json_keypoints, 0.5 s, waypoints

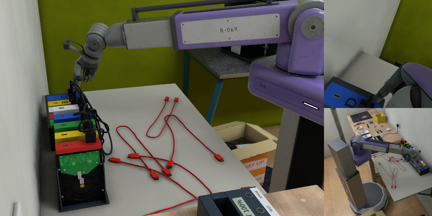R 472 -574 108, 36 1 -93, -33 -94 -13, 3, tips 15 30 122, 16 65 123, 7 33 77, -8 29 68, -17 30 60. Base. Camera 912 567 604, -52 -74 -43, -82 57 2
{"arm": {"points": [428.9, -574.6, 219.6, 475.6, -562.9, 109.1, 467.9, -584.8, 106.0], "thumb": [15.0, 30.4, 121.9], "index": [15.5, 64.8, 122.6], "middle": [6.7, 33.0, 77.0], "ring": [-7.7, 28.6, 68.0], "little": [-17.1, 30.2, 60.3]}, "base": [0.0, 0.0, 0.000]}

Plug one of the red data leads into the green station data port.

{"arm": {"points": [394.9, -564.1, 274.3, 441.7, -551.9, 163.8, 433.7, -574.8, 160.6], "thumb": [15.1, 31.2, 121.6], "index": [15.5, 63.8, 122.6], "middle": [6.7, 36.6, 87.0], "ring": [-8.4, 30.9, 77.5], "little": [-17.8, 31.9, 69.9]}, "base": [0.0, 0.1, 0.000]}
